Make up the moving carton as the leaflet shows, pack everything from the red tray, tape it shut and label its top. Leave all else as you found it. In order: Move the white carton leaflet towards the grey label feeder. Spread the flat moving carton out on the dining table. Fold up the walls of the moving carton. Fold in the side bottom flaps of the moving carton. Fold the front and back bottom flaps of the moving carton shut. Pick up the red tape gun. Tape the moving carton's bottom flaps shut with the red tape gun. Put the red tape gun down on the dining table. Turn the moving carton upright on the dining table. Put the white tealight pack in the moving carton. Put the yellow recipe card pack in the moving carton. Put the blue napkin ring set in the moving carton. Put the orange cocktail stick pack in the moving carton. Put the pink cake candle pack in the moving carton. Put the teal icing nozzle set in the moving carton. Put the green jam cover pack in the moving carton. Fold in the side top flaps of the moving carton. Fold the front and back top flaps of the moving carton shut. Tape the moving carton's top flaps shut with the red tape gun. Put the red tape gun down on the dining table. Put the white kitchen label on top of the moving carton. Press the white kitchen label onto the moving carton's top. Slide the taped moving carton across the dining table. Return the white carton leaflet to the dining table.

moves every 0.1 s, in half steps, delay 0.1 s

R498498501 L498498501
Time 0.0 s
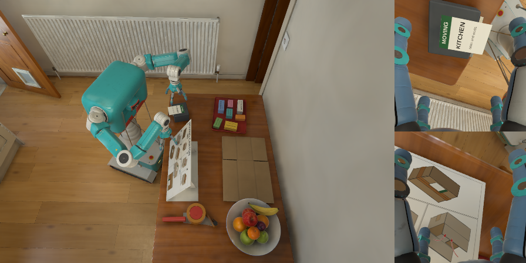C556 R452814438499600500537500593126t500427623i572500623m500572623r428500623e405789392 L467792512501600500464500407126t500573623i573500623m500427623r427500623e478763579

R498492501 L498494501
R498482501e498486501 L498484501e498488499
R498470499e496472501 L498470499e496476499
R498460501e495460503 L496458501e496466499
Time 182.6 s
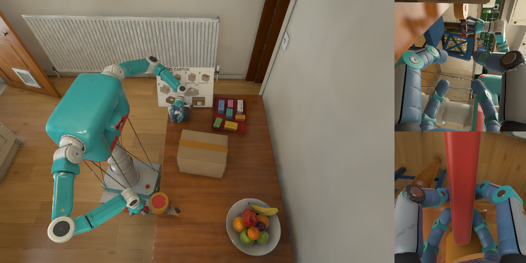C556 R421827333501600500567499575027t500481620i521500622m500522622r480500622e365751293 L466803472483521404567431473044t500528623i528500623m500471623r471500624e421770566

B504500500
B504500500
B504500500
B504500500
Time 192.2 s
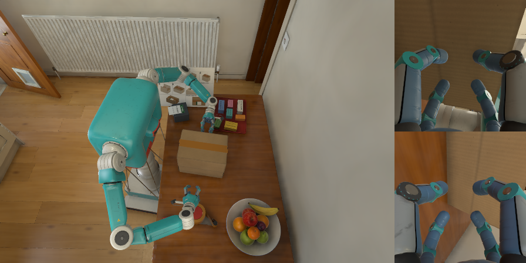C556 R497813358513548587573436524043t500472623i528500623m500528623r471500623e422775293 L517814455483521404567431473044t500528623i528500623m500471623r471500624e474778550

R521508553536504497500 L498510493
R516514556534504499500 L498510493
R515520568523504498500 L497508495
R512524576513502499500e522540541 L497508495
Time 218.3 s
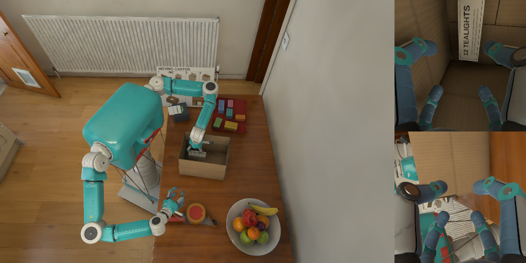C556 R476809350541534584426566510044t500471624i529500623m500528623r471500624e382789299 L500811427496598519559518421072t500543623i542500623m500457623r457500623e520751486

L525384523500500500500t500513500i513500500m500487500r487500500
L552406543496502499500t500516500i516500500m500484500r484500500
L579446561494502498500r488500500
L596484574494502498500
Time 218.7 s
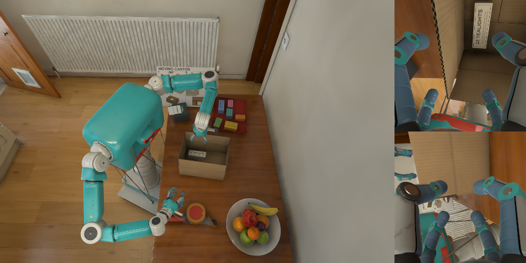C556 R476809350541534584426566510044t500471624i529500623m500528623r471500624e382789299 L511788436496598517558516420101t500558623i556500623m500443623r443500623e519737498

L603502580492502500500
L604506582492504498500
L600514583492504498500
L593528583492502498500e479508571
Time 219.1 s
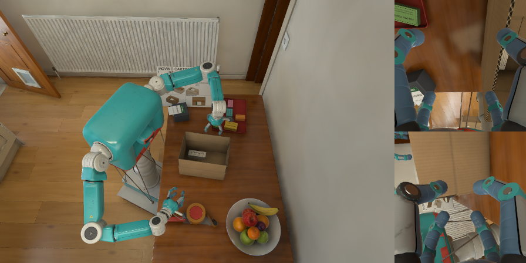C556 R476809350541534584426566510044t500471624i529500623m500528623r471500624e382789299 L534790453497599511556511418105t500559623i558500623m500441623r442500623e516739517

L583550585490502497500
L572568584492502498500
L567578582492502498500
L563580579493504496500
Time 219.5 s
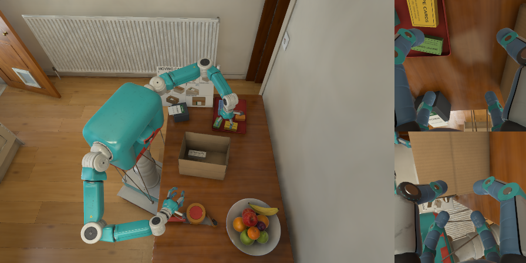C556 R476809350541534584426566510044t500471624i529500623m500528623r471500624e382789299 L551804472498600505555506417105t500559623i559500623m500441623r441500623e512745529

L560582578493504496500
L556584575492502498500
L541588555494500498500
L523586529497500497500
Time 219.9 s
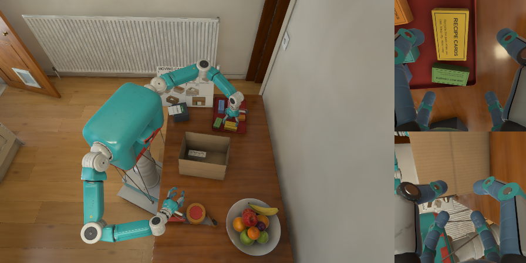C556 R476809350541534584426566510044t500471624i529500623m500528623r471500624e382789299 L562821486499600501554501416105t500559623i559500623m500441623r441500623e510750533

L509552513
L501516504
L499498502
hold
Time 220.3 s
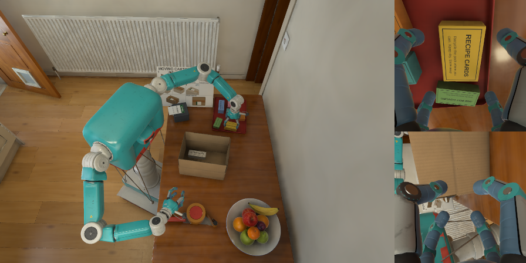C556 R476809350541534584426566510044t500471624i529500623m500528623r471500624e382789299 L564831489500600500553500416105t500559623i559500623m500441623r441500623e511756533

L498498499
L497514495500502500500
L498530493
L497534495
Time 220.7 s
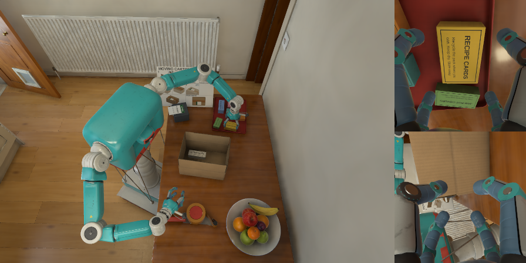C556 R476809350541534584426566510044t500471624i529500623m500528623r471500624e382789299 L564834488500600500553500415105t500559623i559500623m500441623r441500623e511758532

L499528498t500494500i495500500m500505500r505500500
L498524501t500486500i487500500m500513500r513500500
L498520501i487500500r513500500
L500510500i494500500m500505500r506500500
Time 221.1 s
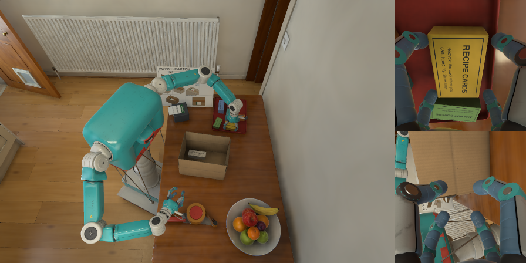C556 R476809350541534584426566510044t500471624i529500623m500528623r471500624e382789299 L564840488500600500553500415085t500548623i549500623m500450623r451500623e511761530

Lt500507500i499500500r501500500
Lt500494500i478500498m500522498r521500498
Lt500477496i459500488m500542488r541500488
Lt500464490i449500477m500552477r553500476
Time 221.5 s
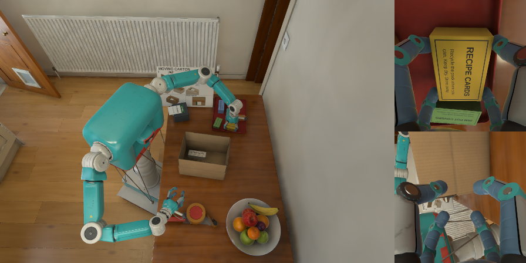C556 R476809350541534584426566510044t500471624i529500623m500528623r471500624e382789299 L564841488500600501553500415081t500549624i544500623m500454623r454500623e511762530

L498498499
L498488499t500472493i457500483m500545483r546500482
L496440499t500476496i462500487m500540487r541500486
L493390494t500480497i466500490m500536490r536500489
L478372475t500482498i469500492m500533492r534500491e494432515
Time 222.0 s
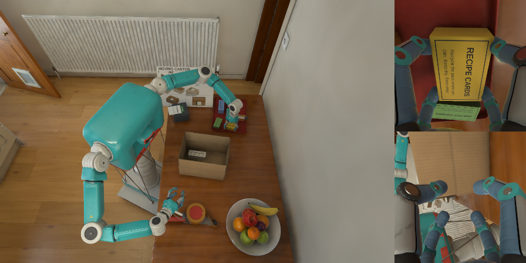C556 R477809350541534584425566510044t500471624i529500623m500528623r471500624e382789299 L564832487500600500553500415080t500548623i544500623m500455623r454500623e511756533

L461382454t500483498i470500493m499531492r532500492
L449392436499498502500i471500493m499531492
L441404428t500482498i469500492m499533492r534500491
L439404425500498500500t500481497i468500491m499533491
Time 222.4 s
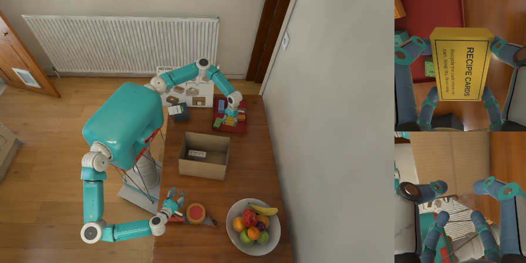C556 R476809350541534584426566510044t500471624i529500623m500528623r471500624e382789299 L555808476500600500554500416081t500548623i544500623m500454623r454500623e511745532

L438408425500496500500
L433416420
L426430415502498501500
L416454411502498501500
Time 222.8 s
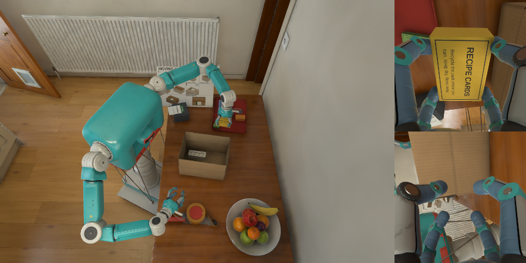C556 R476809350541534584426566510044t500471624i529500623m500528623r471500624e382789299 L543792461501600499555499417080t500548623i544500623m500454623r454500623e513740527

L411476407
L410488405499498502500m499533491e520490425
L408494404499496502500m499533491
L406496404500496500500m499533491
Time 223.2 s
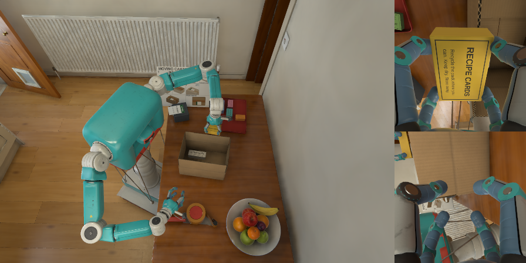C556 R476809350541534584426566510044t500471624i529500623m500528623r471500624e382789299 L522785438500600500557500418080t500548623i544500623m500454623r454500623e518737507

L408496404m498533492
L407502406500498500500m498533492
L413516410500496500500m498533492
L437556435m498533491
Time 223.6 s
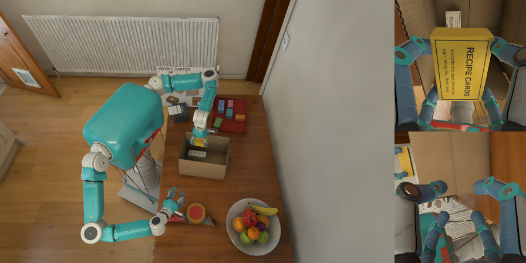C556 R476809350541534584426566510044t500471624i529500623m500528623r471500624e382789299 L502786417500600500559500419080t500548623i544500623m500454623r454500623e519736483

L462598463m498533491
R499498502 L483620485m498533491
L493628496m498533492
L498628501m498533492
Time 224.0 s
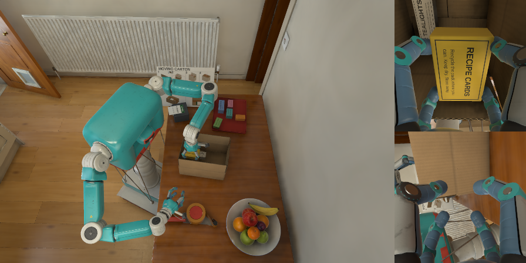C556 R476809350541534584426566510044t500471624i529500623m500528623r471500624e382789299 L495808409500600500559500420080t500548623i544500623m500454623r454500623e519751476

L499622502m498533491
L499600502m498533491
L498574499m498533491
L498552499m498533491
